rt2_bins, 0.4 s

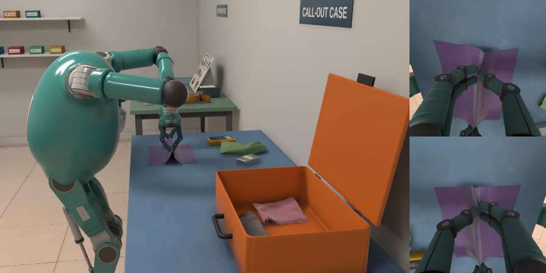R 343 -75 865, 0 -1 -100, -100 0 0, 0, tips 0 -7 147, 12 8 147, -12 9 147. L 346 120 866, 0 0 -100, 100 1 0, 0, tips 0 8 146, 12 -8 147, -12 -8 147. Base. Camera 232 -1886 1419, 13 95 -27, 99 -14 -1

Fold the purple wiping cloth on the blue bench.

0 129 128 141 128 128 128 255 128 128 128 128 128 128 128 128 128 129 128 141 128 128 128 255 128 128 128 128 128 128 128 128 128 128 128 128
